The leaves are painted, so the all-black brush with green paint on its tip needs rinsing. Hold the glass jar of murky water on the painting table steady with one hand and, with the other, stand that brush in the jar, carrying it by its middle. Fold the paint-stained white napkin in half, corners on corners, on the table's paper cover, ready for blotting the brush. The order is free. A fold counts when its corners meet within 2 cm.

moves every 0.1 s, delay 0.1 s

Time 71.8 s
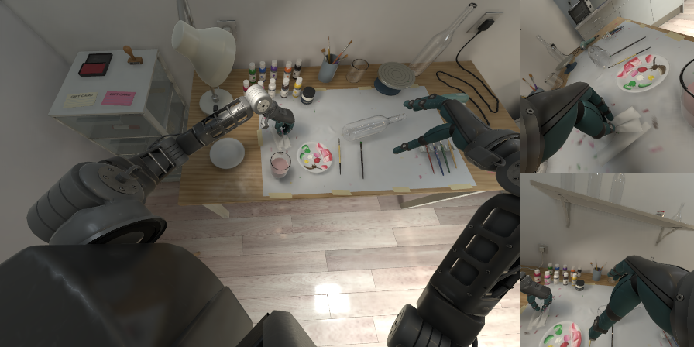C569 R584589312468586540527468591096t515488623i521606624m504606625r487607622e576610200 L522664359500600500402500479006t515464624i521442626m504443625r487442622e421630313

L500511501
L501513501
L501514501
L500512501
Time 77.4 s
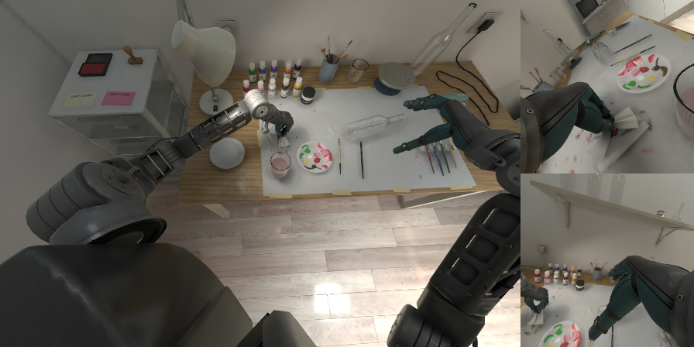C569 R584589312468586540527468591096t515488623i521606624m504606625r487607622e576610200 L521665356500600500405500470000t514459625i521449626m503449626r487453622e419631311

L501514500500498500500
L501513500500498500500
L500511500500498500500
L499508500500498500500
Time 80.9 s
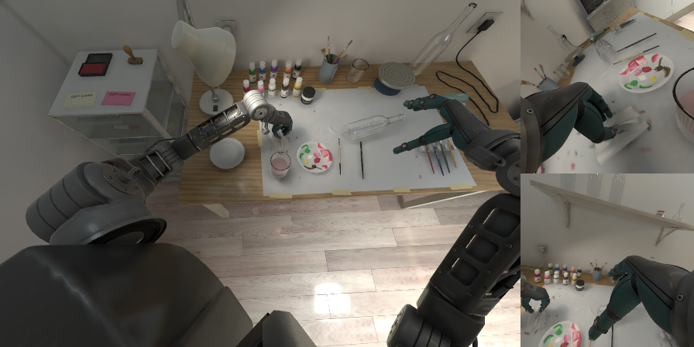C569 R584589312468586540527468591096t515488623i521606624m504606625r487607622e576610200 L520664356500600500406500465017t515469624i521437625m504436625r487437622e417632310

L486507513501496498500t502483494i499510497m500505498
L485508514501496498500t500499500i500502500m500501500
L485508514501496498500t499507502i500496501m500499501
L487508512501497499500
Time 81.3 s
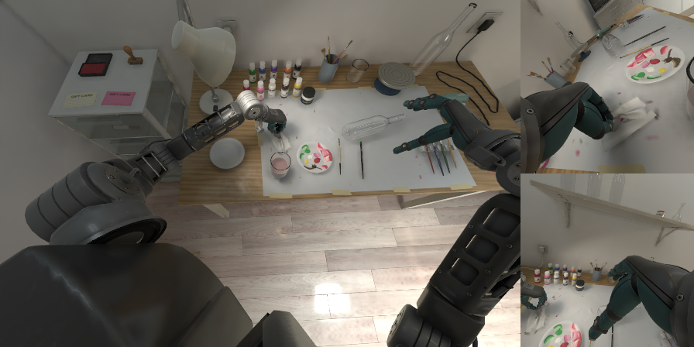C569 R584589312468586540527468591096t515488623i521606624m504606625r487607622e576610200 L514667361503600501408503460000t516457621i521445624m504441624r487438622e413631309

L491510509500498499500
L495511505500498499500t500502501e500504494
L498512501
L500511499
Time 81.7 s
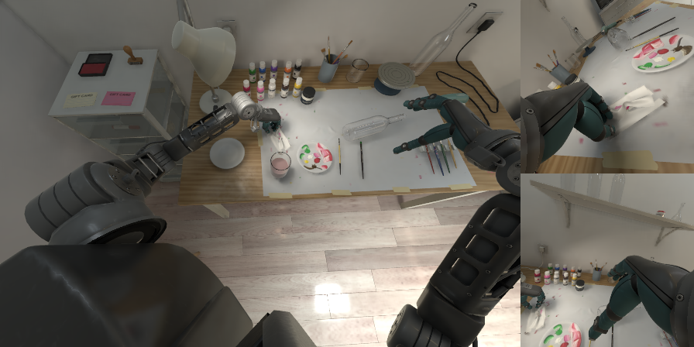C569 R584589312468586540527468591096t515488623i521606624m504606625r487607622e576610200 L510671366504600502410505456012t515467624i521440625m504439625r487438622e411632307

L500508500
hold
hold
hold
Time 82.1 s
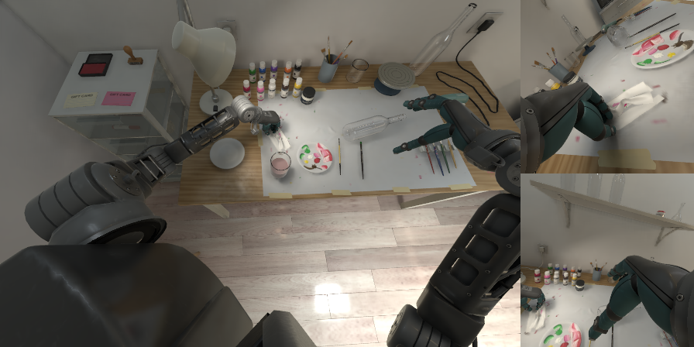C569 R584590312468586540527468591096t515488623i521606624m504606625r487607622e576611200 L510674365505600502410505456013t516467625i521439625m504439625r487438622e411633306

Lt499495500i500504500m500505500r500506500
L499502499
L498502499t499497500i500502500m500502500r500506500
L498502498t500493498i500502499m500501499r500505500
L498502498t500489497i500505499m500502499r500504500
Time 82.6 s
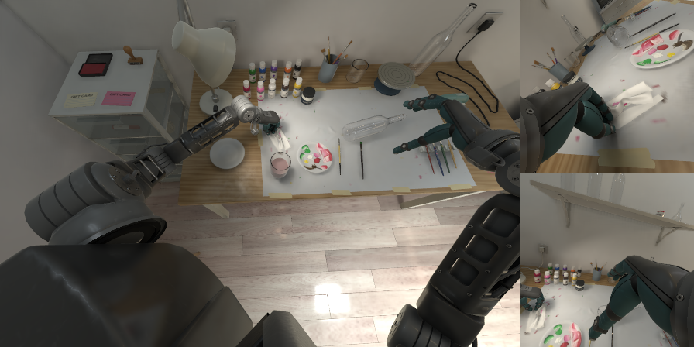C569 R584590312468586540527468591096t515488623i521606624m504606625r487607622e576611200 L510673365504600502410505456006t515464625i521443625m504443625r487444622e411633306

L498502499t501487496i500506498m500503499
L498501499t501491497
L498499499m500502500r500501500
L499496500t501498499m500501500
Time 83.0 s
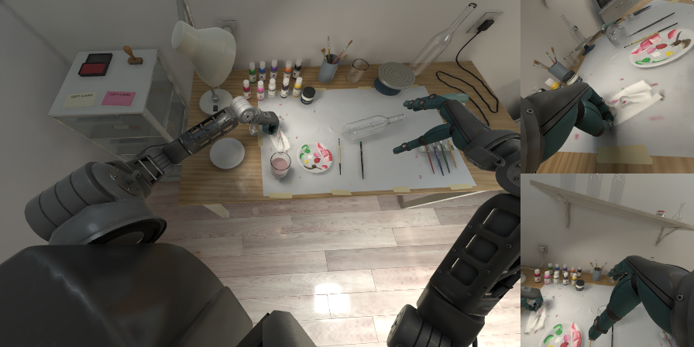C569 R584590312468586540527468591096t515488623i521606624m504606625r487607622e576610200 L509674365504600502410505456000t515455622i521446624m504445624r487448622e410633305

L500494500t500507502i500499501m500498501r500496500
Lm500498501
hold
hold
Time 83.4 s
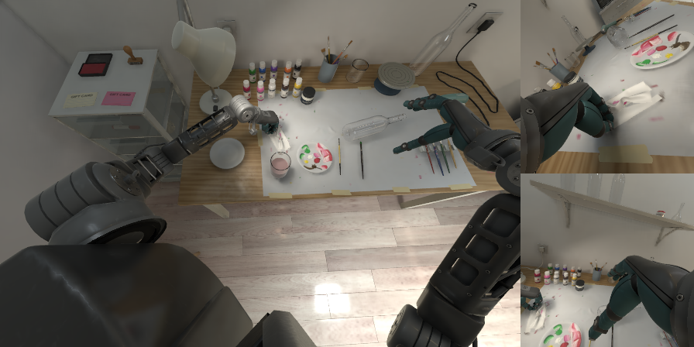C569 R584590312468586540527468591096t515488623i521606624m504606625r487607622e576610200 L508672365504600502410505456000t515460624i521445625m504445625r487445622e409633305

L501496500500502500500t500507500i500494500m500494500r500494500
L502491499500504500500
L505486496500507500500
L509484494500509500500
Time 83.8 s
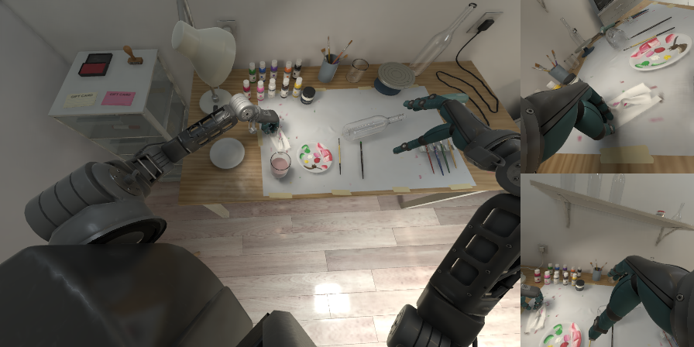C569 R584590312468586540527468591096t515488623i521606624m504606625r487607622e576610200 L509671364504600502409505459011t515466624i521440625m504440625r487440622e409632306

L513485492500509500500
L515489490500509500500
L512493490500508500500
L509496493500505500500
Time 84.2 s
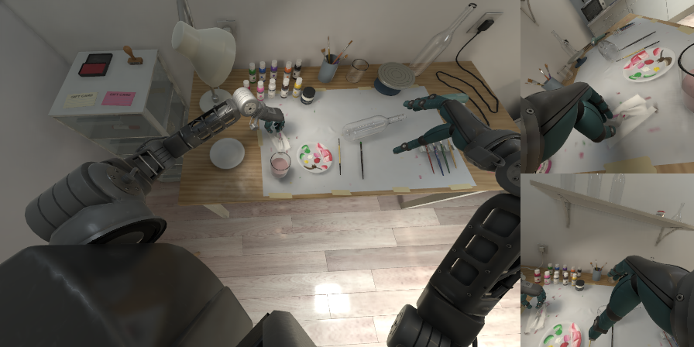C569 R584590312468586540527468591096t515488623i521606624m504606625r487607622e576611200 L514665361505600502404505471014t515468624i521438625m504438625r487438622e412630310

L505499496
hold
hold
hold
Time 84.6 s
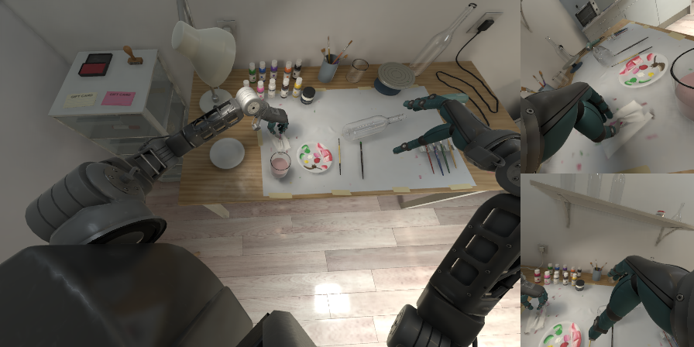C569 R584590312468586540527468591096t515488623i521606624m504606625r487607622e576611200 L516664359505600501403505475015t515468624i521438625m504438625r487438622e413630311

L499502502500499500500t500507500i500493500m500493500r500493500
L497503505500497501500
L495506508499494501500
L494507510499492501500
L494508511500491501500
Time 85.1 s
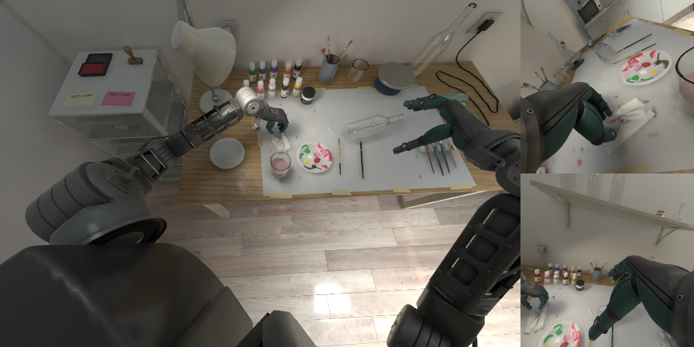C569 R584590312468586540527468591096t515488623i521606624m504606625r487607622e576610200 L515665361504600501404504471027t515474624i521432625m504432625r487432622e413630311

L495508511500491501500
L495509509500492501500
L496510507500494501500
L498512504
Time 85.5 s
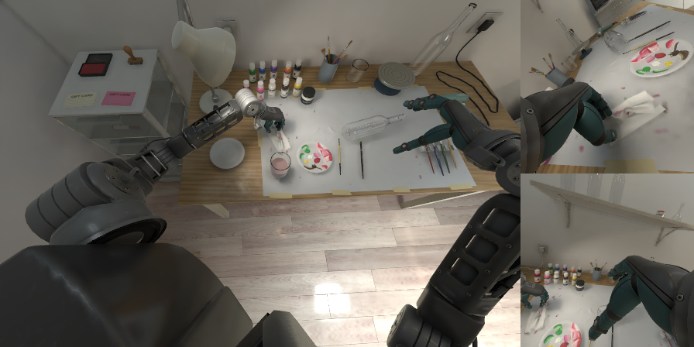C569 R584590312468586540527468591096t515488623i521606624m504606625r487607622e576611200 L513669365502600501409502459028t515475624i521432625m504431625r487431622e414631309

L499512501500499500500
L500510500
L500507500
hold
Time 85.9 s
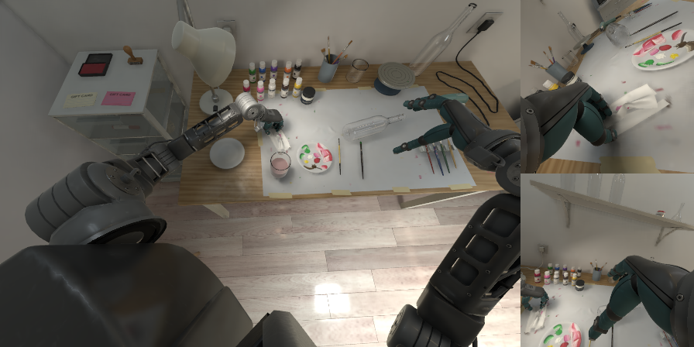C569 R584590312468586540527468591096t515488623i521606624m504606625r487607622e576610200 L512673366502600501410502456028t515475624i521432625m504431625r487431622e414632308

hold
Lt499499501
hold
Lt499495500i500505500m500505500r500506500
L499502499t500494500
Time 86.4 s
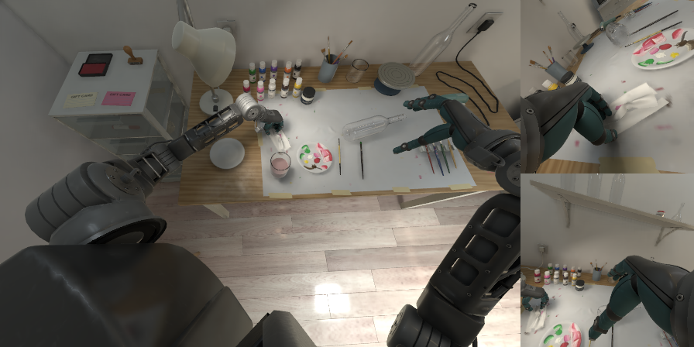C569 R584590312468586540527468591096t515488623i521606624m504606625r487607622e576611200 L512674366502600501410502456029t515475625i521432625m504431625r487431622e414632308

L498502499t500493500i500505500m500505500r500506500
L498502499i500504500m500504500
L498502499t500496499i500502500m500501500r500505500
L498503499t500491497i499505499m500503499r500506500
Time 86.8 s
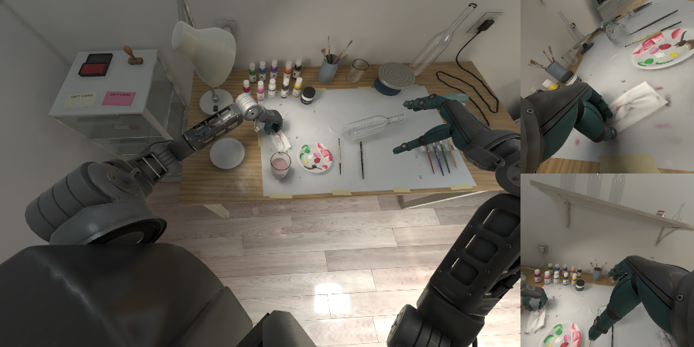C569 R584590312468586540527468591096t515488623i521606624m504606625r487607622e576611200 L512674366502600501410502456019t516471625i521437625m504437625r487438622e414632308

Lt500490497i499505499m500503499
L499502499
L498501498
hold
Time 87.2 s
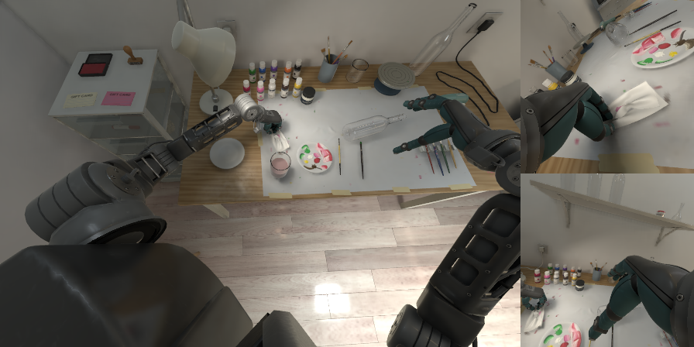C569 R584590312468586540527468591096t515488623i521606624m504606625r487607622e576611200 L511674366502600501410502456006t516462622i520442624m504441624r487443622e413632308

Lr500501500
L500501500
Lt500501501
Lt500503501i501499500
Lm500500501r500501500
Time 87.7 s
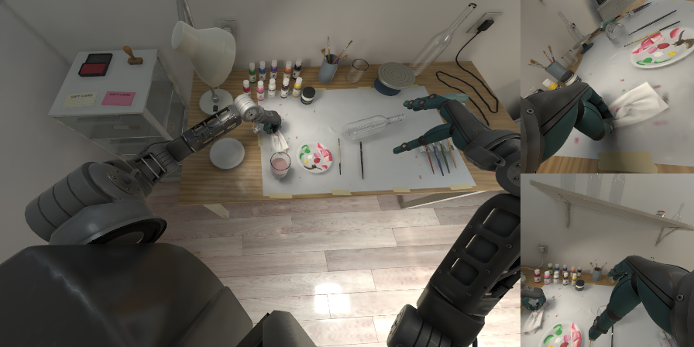C569 R584590312468586540527468591096t515488623i521606624m504606625r487607622e576611200 L511674366502600501410502456004t516461623i520443624m504441624r487445622e413632307

Lt500503501
Li500498501
hold
Lt500502501
hold
L500501500
L500499500t500503500i500498500m500498500r500498500
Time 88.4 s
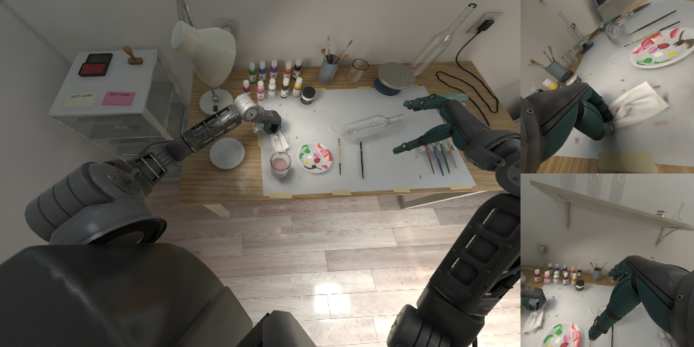C569 R584590312468586540527468591096t515488623i521606624m504606625r487607622e576611200 L511674366502600501410502456007t516464624i521442625m504441625r487445622e413632307

L500496499t499505500i500496500m500496500r500494500
L500490499t499506500i500495500m500495500r501492499
L501485500500501500500r500492500
L504482498500503500500
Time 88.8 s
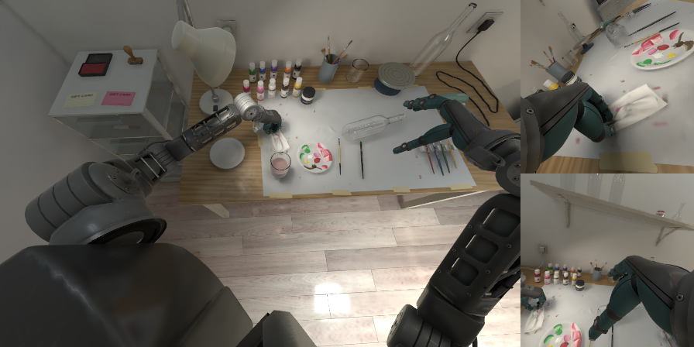C569 R584590312468586540527468591096t515488623i521606624m504606625r487607622e576610200 L511672365501600501410502456015t515468624i521438625m504438625r487441622e412632308

L507482495500504500500r500497500
L511485491500505500500
L514490489500505500500i500499500
L514494490500504500500
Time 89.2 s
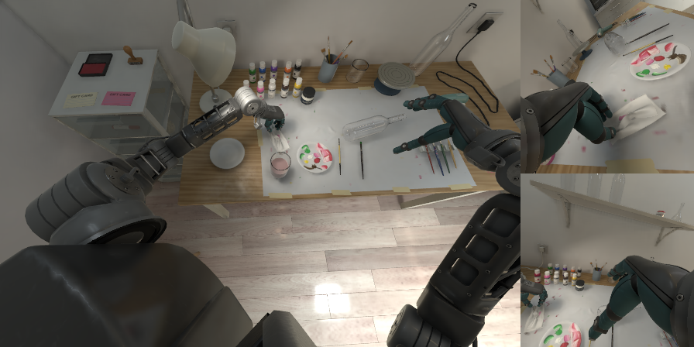C569 R584590312468586540527468591096t515488623i521606624m504606625r487607622e576610200 L514665363501600501408502461019t515470624i521436625m504436625r487435621e414630310

L510497493500503500500
L505499496
hold
hold
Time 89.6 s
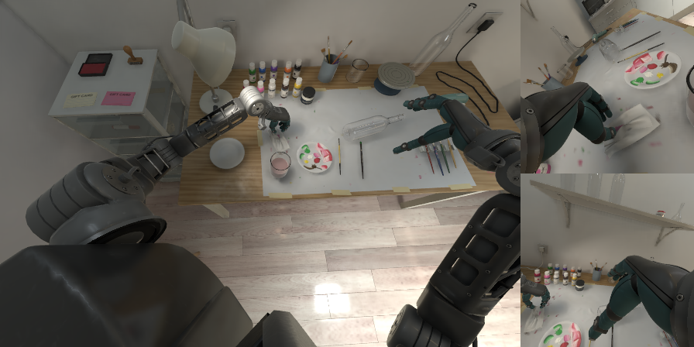C569 R584590312468586540527468591096t515488623i521606624m504606625r487607622e576610200 L518663360501600501406502466020t515470624i521435625m504436625r488435621e416630311

hold
L497502503500499500500t500496500i500504500m500504500r500504500
L493504506500497500500
L488506509500495500500r500504500
L486507512500494500500t501497500m500501500
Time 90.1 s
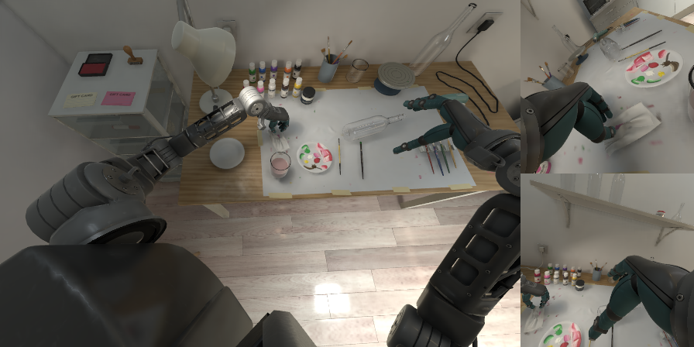C569 R584590312468586540527468591096t515488623i521606624m504606625r487607622e576610200 L517664361502600501407502464014t515468624i521438625m504439625r488438621e415630311

L485508513500494500500t501489497i500506498m500503499
L485508512500494500500t500498500i500501500m500501500
L488510509500495500500t501492498i500505499m500503499
L492511505t500503501i500498501m499500500
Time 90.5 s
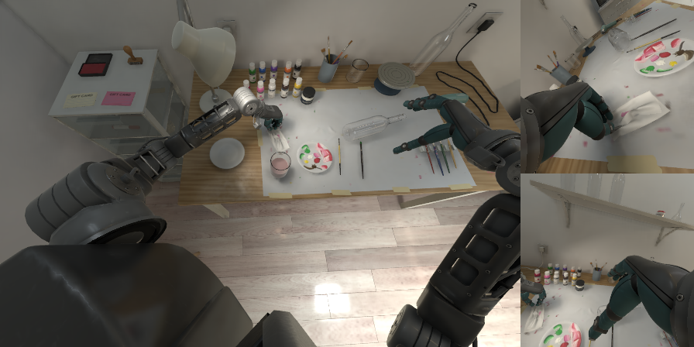C569 R584590312468586540527468591096t515488623i521606624m504606625r487607622e576611200 L510667366502600501410502456003t515461622i521443624m504441625r488440621e412630310

L497511502500499500500t500505502i500498501m500499501
L498512500t499507502m500498501
L499511500
L499507500
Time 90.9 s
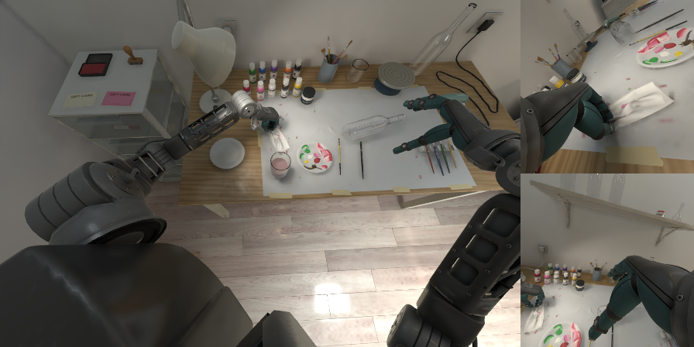C569 R584590312468586540527468591096t515488623i521606624m504606625r487607622e576611200 L508672368502600501412502453009t515465624i521441625m504441625r488440621e411631308

L500503500
hold
hold
Lt500494500i500505500m500505500r500504500
hold
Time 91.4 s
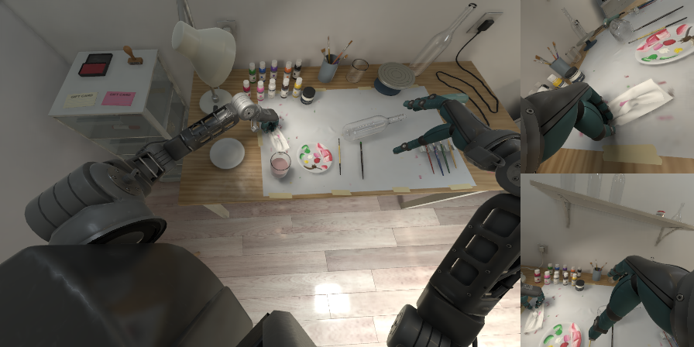C569 R584590312468586540527468591096t515488623i521606624m504606625r487607622e576611200 L508674368501600501412502453011t515466624i521440625m504440625r488440621e411631308

L499502499t500494500i500505500m500505500r500505500
Lt500493500i500506500m500506500r500505500
Lt500494500i500505500m500505500r500505500
Lt500492499i500506499m500506500r500505500
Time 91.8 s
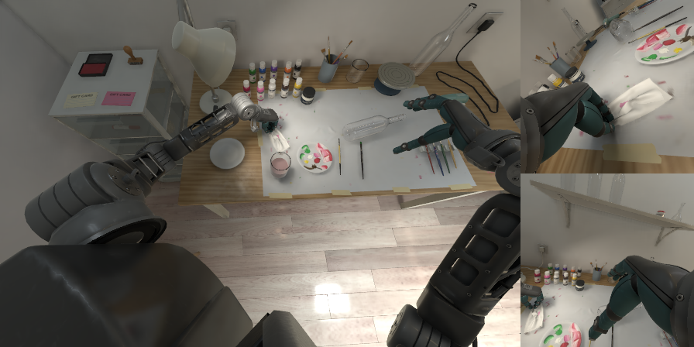C569 R584590312468586540527468591096t515488623i521606624m504606625r487607622e576611200 L508674368501600501412502453001t515462625i521446626m504446626r488445621e411631308

Lt500492499i500506499m500505500r500505500
Lt500492497m500502499r500505500
Lt501486495i499508497m500503498
Lt502478493i498512495m501506497
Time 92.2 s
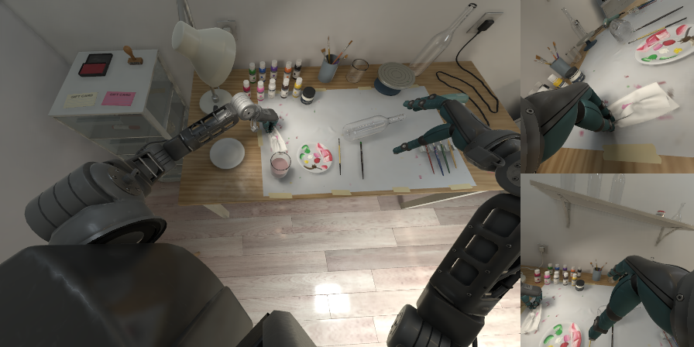C569 R584590312468586540527468591096t515488623i521606624m504606625r487607622e576611200 L508673368501600501412502453000t515461626i522449626m504451626r487451622e411631308

Li498512495
hold
L499502500t503480493m500506497
hold
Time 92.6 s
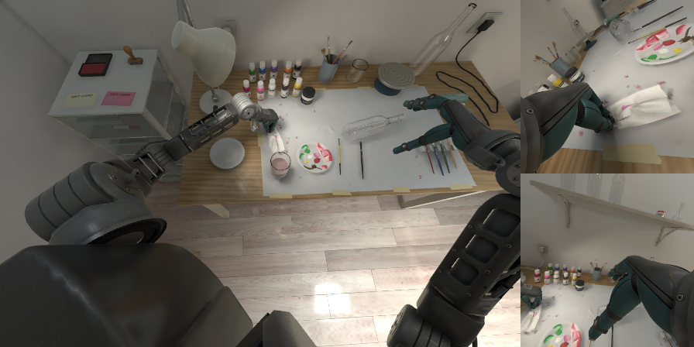C569 R584590312468586540527468591096t515488623i521606624m504606625r487607622e576611200 L508674368501600501412502453000t513458626i521451625m505452626r488453622e411631308

L498502500
hold
hold
hold
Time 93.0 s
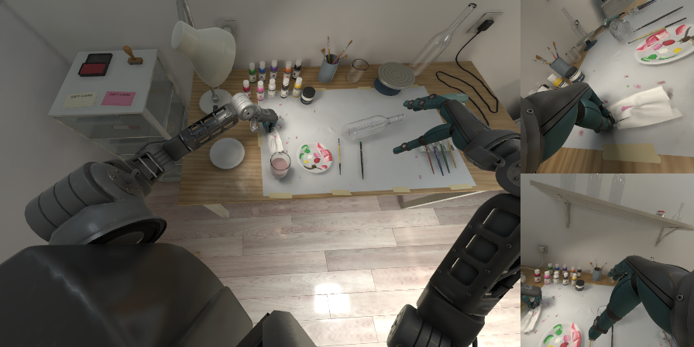C569 R584590312468586540527468591096t515488623i521606624m504606625r487607622e576611200 L508674368502600501412502453000t513457625i521452625m504452626r488453622e410631308

L499501499
L499499499
L499496500
L500496500
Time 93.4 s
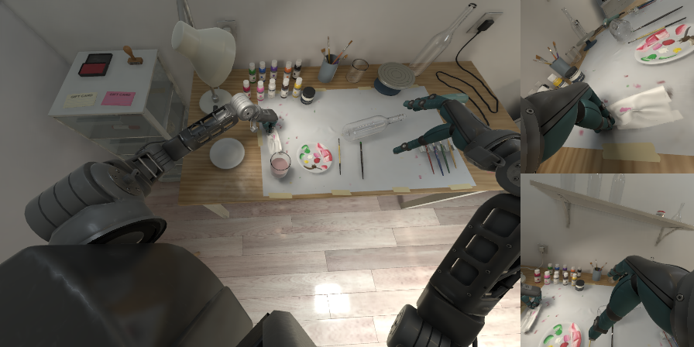C569 R584590312468586540527468591096t515488623i521606624m504606625r487607622e576611200 L507674367501600501412502453000t512457625i521453625m503452626r488453622e410631307

hold
hold
hold
Lt504484494i499507497m501504497r500499500
Lt503495498i500499500m500496500r500493501
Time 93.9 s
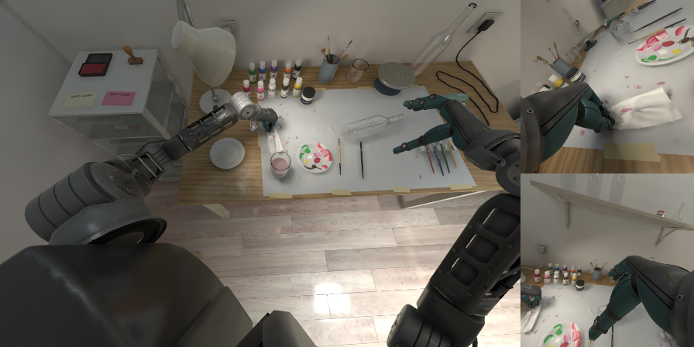C569 R584590312468586540527468591096t515488623i521606624m504606625r487607622e576610200 L507673367501600501412502453000t512457625i521453625m503452626r488453622e410631308

Lt503509500i500489502m500489501r500490500
Lt503510499i501487501m500487500r500487500
Lt503513499i501483500r500490500
Lt502509499i500490498
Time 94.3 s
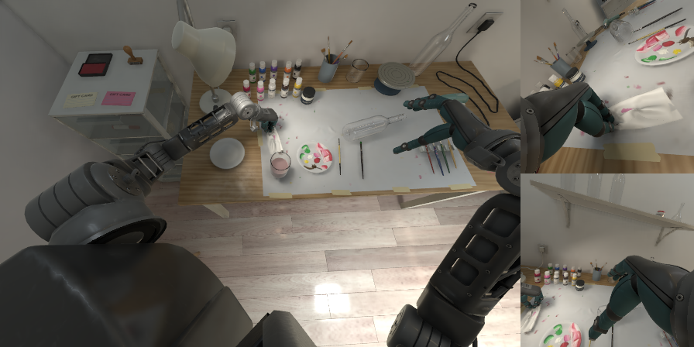C569 R584590312468586540527468591096t515488623i521606624m504606625r487607622e576610200 L507673367501600501412502453006t515464625i521445626m504441626r488442622e410631308

Lt500504500i500494499r500497500
Li499499501
L500499500i500501501
L500498500t500499500
L501494500
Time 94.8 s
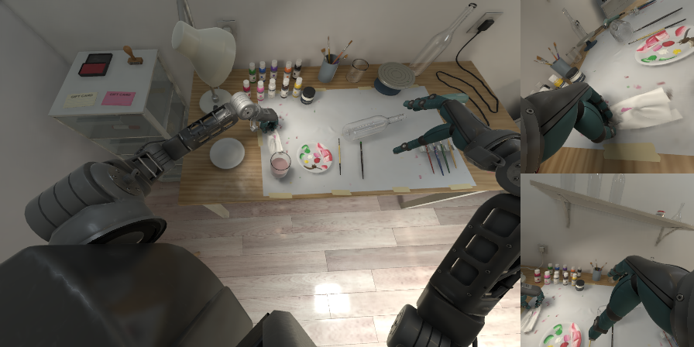C569 R584590312468586540527468591096t515488623i521606624m504606625r487607622e576611200 L507673367501600501412502453017t515470624i521437626m504438626r487437622e410631308

L501489500
L505485497500502500500
L510483493500504500500
L516485489500505500500e510502503
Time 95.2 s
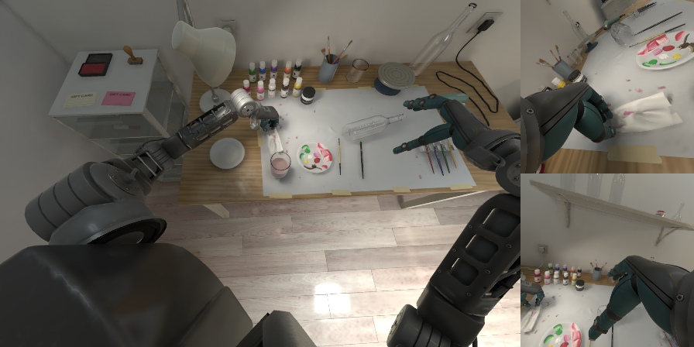C569 R584590312468586540527468591096t515488623i521606624m504606625r487607622e576610200 L508668367501600501411502454016t515469624i521438626m504438626r487437622e410630309

L519490487500505500500
L519494487500505500500
L515497490500504500500
L509499493
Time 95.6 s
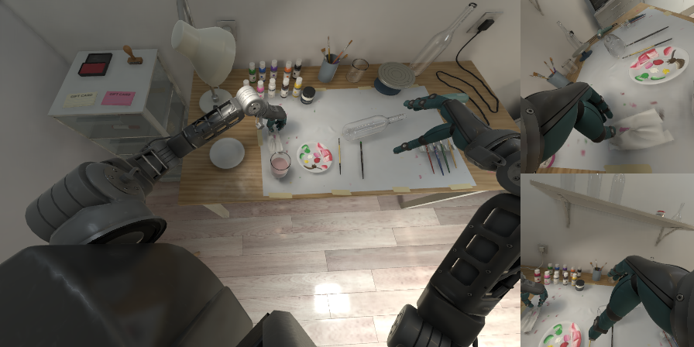C569 R584589312468586540527468591096t515488623i521606624m504606625r487607622e576610200 L516663362501600501408502461016t515469624i521438626m504438626r487437622e415631310

L504500496
hold
hold
hold
Rm500499500
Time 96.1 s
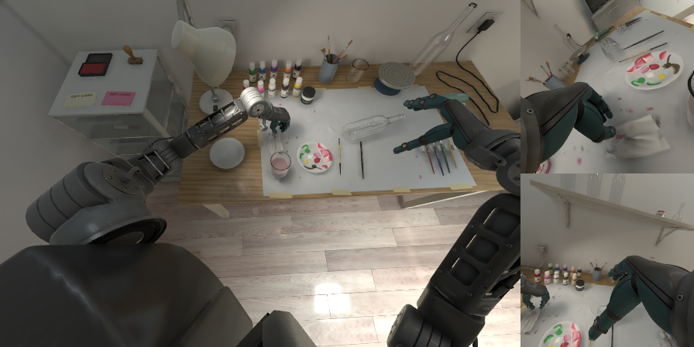C569 R584589312468586540527468591096t515488623i521606624m504606625r487607622e576610200 L518663360502600501407502462016t515469624i521438626m504438626r487437622e417631310

Ri498500500m500485500r500492501
Ri496500500m500453485r500462496
Ri495500500m501444465r502437471
Rm502457453r502445450
Ri498500500m502481463r503471453
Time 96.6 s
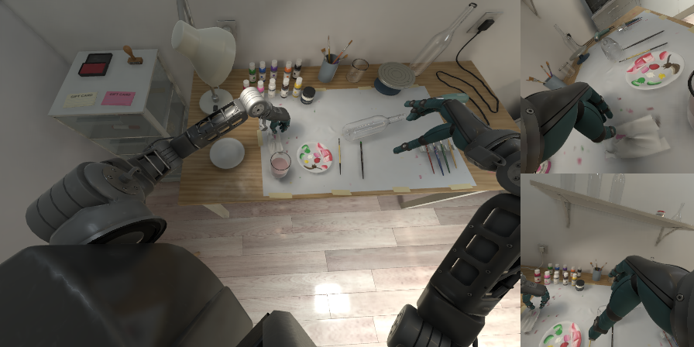C569 R584589312468586540527468591081t515488623i518606624m504562611r487568617e576610200 L518663360502600501407502462016t515469624i521438626m504438626r487437622e417631310

Rr501495471
Rr500501490
Rr500501495
R501502500500501500500t500511501i499489501 L500499500t500512501i500488500m500488500r500490500
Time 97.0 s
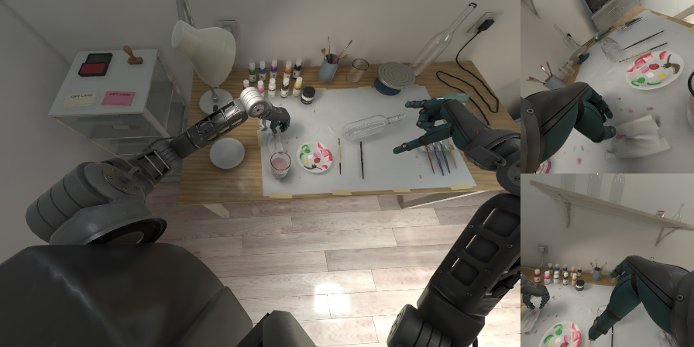C569 R584589312468586540527468591072t515488623i516605624m506543575r490540568e576610200 L518663360502600501407502462016t515469624i521438626m504438626r487437622e417631310

R502505501500503501500 L500497500t500524500i500478500m500476500r500476500
R503511502500506502500t500513501i500487501 L499494500t500534500i500469500m500470500r500466500
R505517503499509502500t500510497i500487490 L499492499499500499500t500533498i500470499m500467499r500473501
R506522504499511502500t500512490i500487486 L497489498498498498500r500482499
